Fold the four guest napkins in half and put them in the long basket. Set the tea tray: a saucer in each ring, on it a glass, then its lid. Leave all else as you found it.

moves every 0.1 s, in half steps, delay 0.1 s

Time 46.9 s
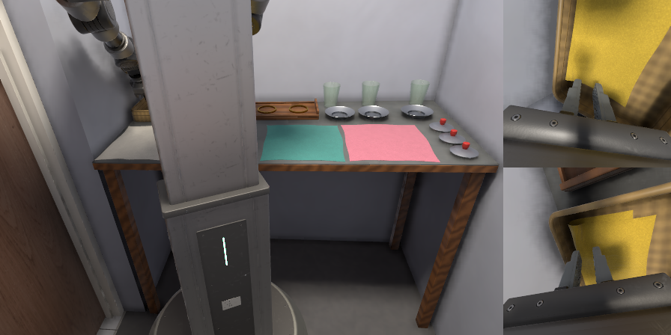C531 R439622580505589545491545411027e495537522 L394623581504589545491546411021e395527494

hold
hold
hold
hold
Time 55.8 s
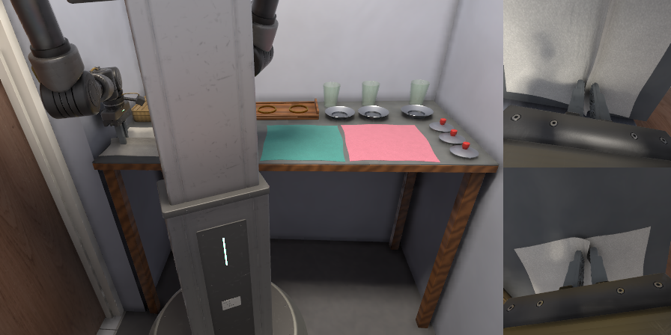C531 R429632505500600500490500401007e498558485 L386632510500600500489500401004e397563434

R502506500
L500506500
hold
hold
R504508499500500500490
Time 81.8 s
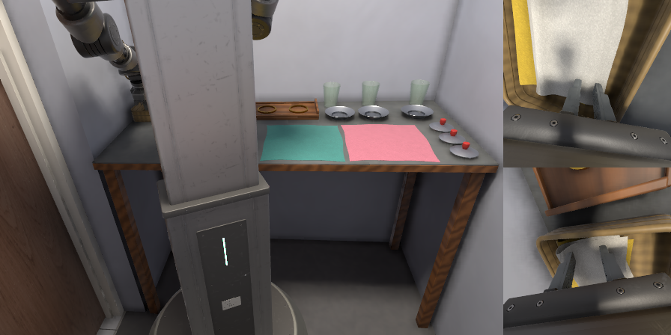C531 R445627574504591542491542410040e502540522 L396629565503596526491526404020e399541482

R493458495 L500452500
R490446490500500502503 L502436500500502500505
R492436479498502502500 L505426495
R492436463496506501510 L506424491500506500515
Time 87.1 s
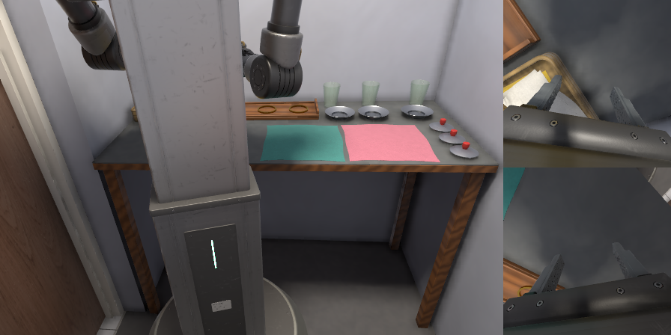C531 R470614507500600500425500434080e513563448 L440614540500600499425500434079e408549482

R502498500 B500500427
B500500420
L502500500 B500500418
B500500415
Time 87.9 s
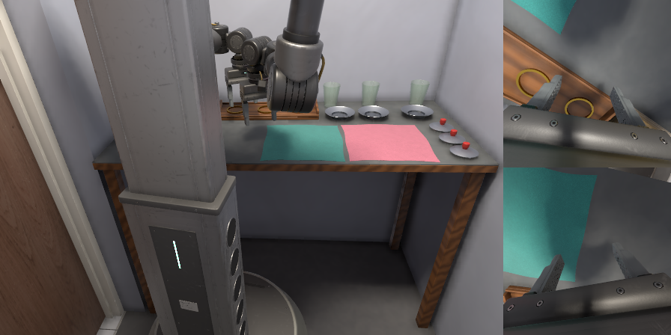C531 R507614496500600500403500475080e519563424 L495614539500600499403499474079e440549502

R500500500 B500500420
B500500424
B500500431
B500500439
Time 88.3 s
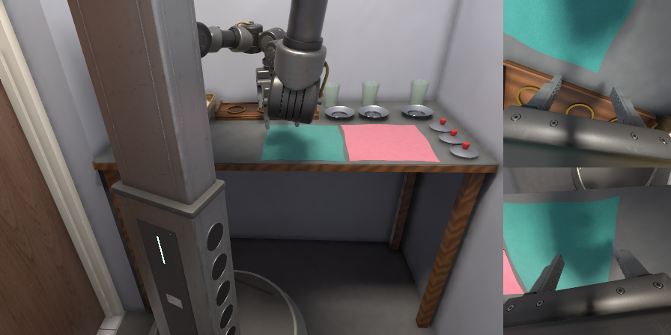C531 R522614485500600500400500496080e518563413 L520614530499600499400499496079e458549505

L498498500 B500500446
B500500454
R498500500 B500500463
L498500500 B500500473
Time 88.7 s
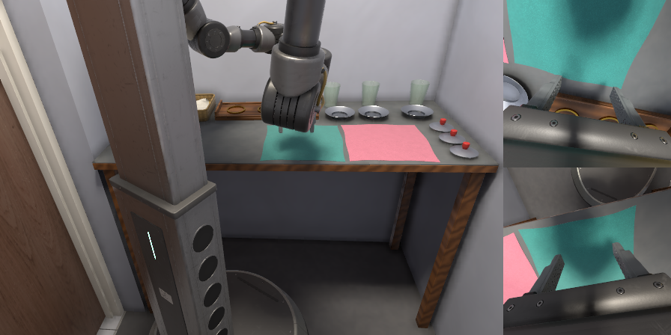C531 R529614478500600500400500509080e517563407 L533614523499600500400499508079e467549506

B500500483
R498500502
L498500502
hold
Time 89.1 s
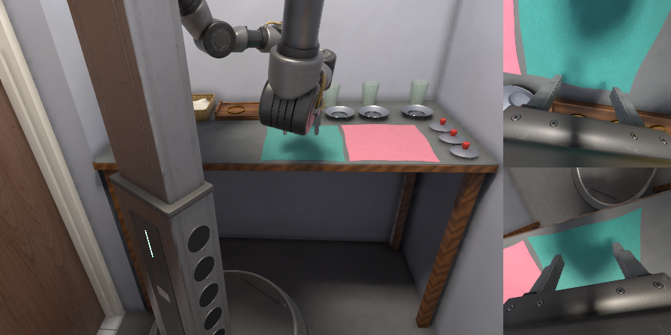C531 R531614475500600500401500513080e516563404 L537614520499600500401499513079e472550505

hold
hold
hold
R502514500 L502514500
R502532500 L502530500
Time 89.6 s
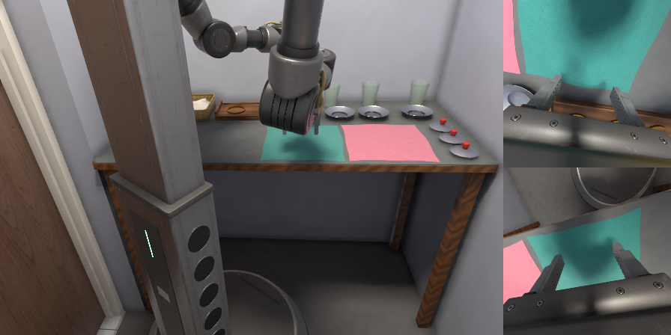C531 R531614476500600500401500513080e516563404 L536614520499600500401500512079e471550505

R504550499500498500500 L502548500502498500500
R506556499 L504556499
R505556497 L504558499
R503552497 L504550499
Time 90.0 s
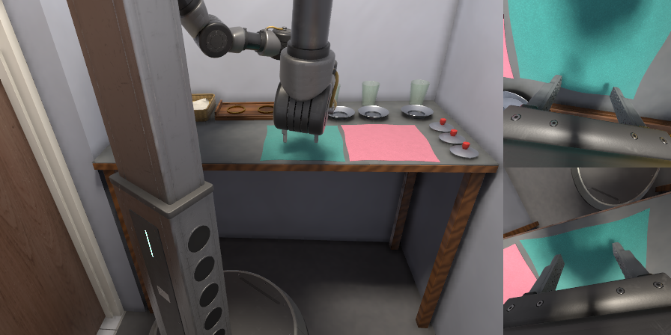C531 R532623476500600499401500512080e526564403 L537623520499600500401499511079e470549510

R500542498 L500540500
R500530500 L498530500
R498516500
R500506500 L500506500
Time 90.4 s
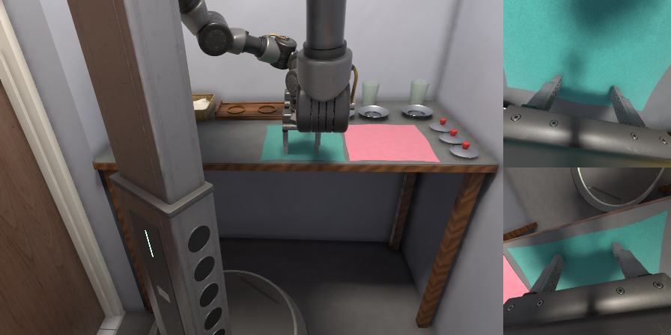C531 R532630475500600500401500512080e532564402 L537630520499600500401499511079e470548511

hold
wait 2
R500500500 L500500500
R500504500 L500504500
R500506500 L500506500
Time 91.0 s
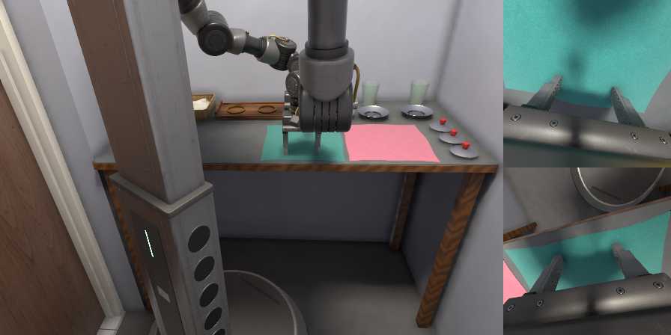C531 R532631475500600500401500512080e532564402 L537631520500600500401500511079e471548511

R500508500 L500508500
R500508500 L500508500
R500508500 L500510500
hold
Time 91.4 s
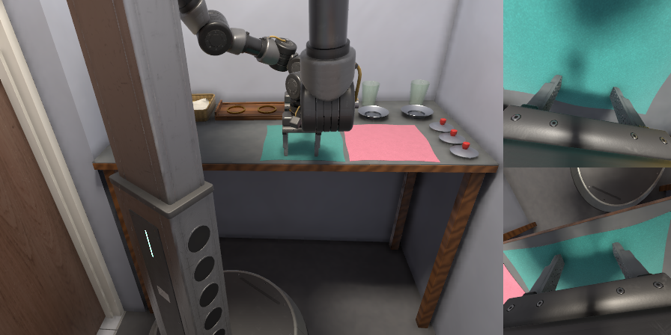C531 R532632475500600500401500512080e533564402 L537632520500600500401500512079e471547512

hold
R500508500500498500500
hold
hold
R500508500500500500493 L500508500500500500494
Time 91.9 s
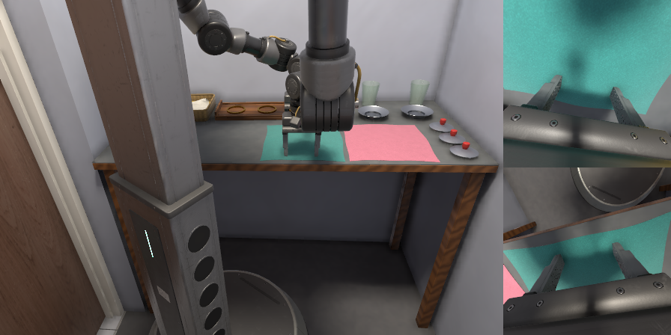C531 R532632475500600500401500511079e533564403 L537632520500600500401500512079e471547512

hold
R502506500500500500490 L500506500
hold
R502506498500500500503 L498508500498498500494
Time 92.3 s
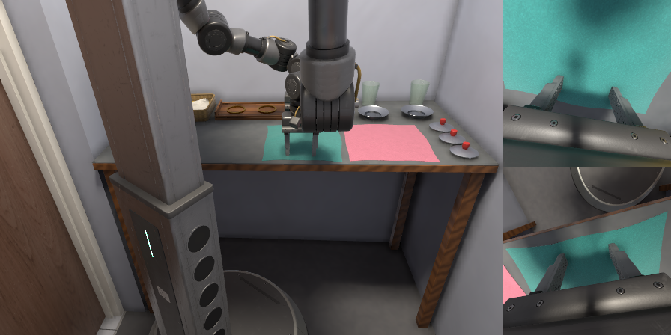C531 R532632476500600500401500511066e533564402 L537632520500600500401500512074e471547511

hold
hold
L498506498500500500500
R502508498500500500494 L498508498500500500494
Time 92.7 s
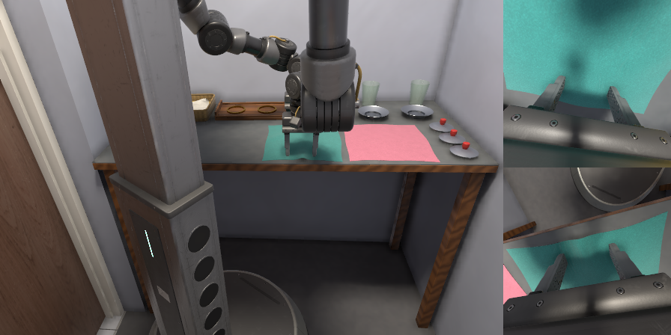C531 R532632475500600500401500511069e533564402 L537632520500600500401500511069e471547512

hold
hold
R502506498
R502506498498500500494 L500506500500500500494
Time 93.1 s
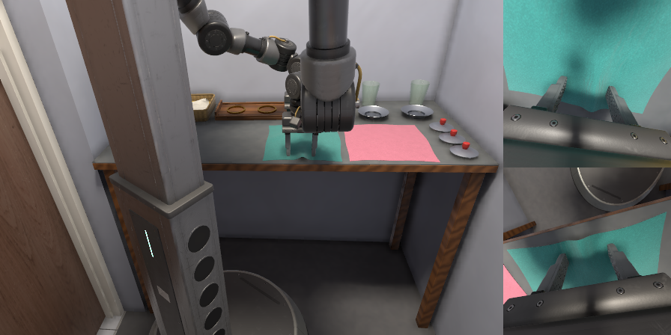C531 R532632475500600501401500511064e533564402 L537632520500600500401500511064e471547511

hold
R500508500 L498508500
hold
R502508498500500500494 L498508500500500500494
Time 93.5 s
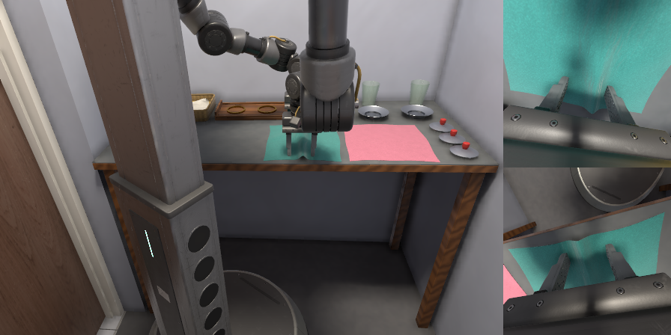C531 R532632475500600500401500511059e533564402 L537632520500600500401500511059e471548511

R502506500
hold
hold
R502508498500500500494 L500508500498500500493
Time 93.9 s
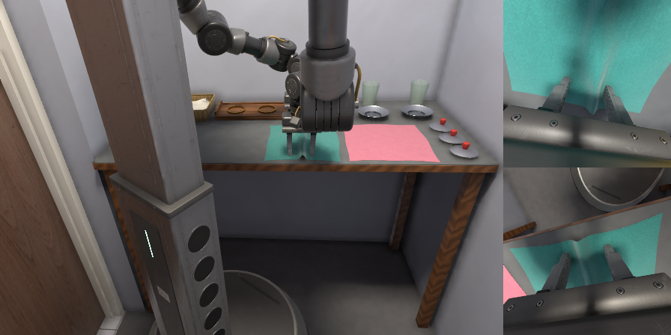C531 R532632475500600500401500511054e533564402 L537632520500600500401500512054e471548511

hold
hold
L498506500
R502506498500500500493 L498506500500500500495
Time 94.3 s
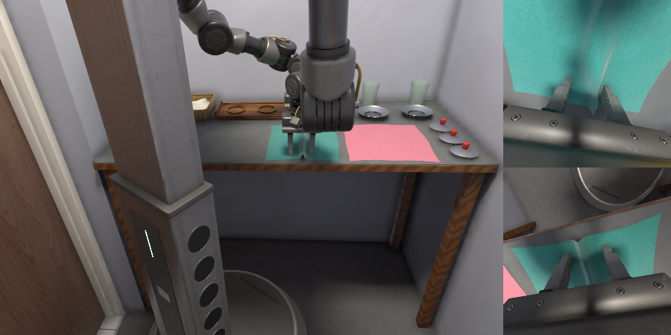C531 R532632475500600500401500511049e533564402 L537632520500600500401500512048e471547512

L498508500
R502508498
hold
R502508498498500500495 L500508500500500500493
hold
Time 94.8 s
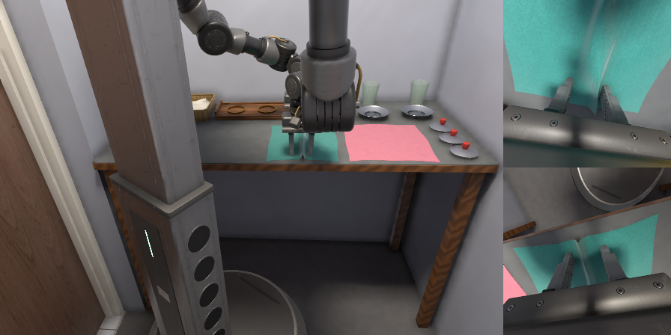C531 R532632475500600501401500511043e534564402 L537632520500600500401500512045e471547512

hold
hold
R502506498500500500493 L500506500500498500494
hold
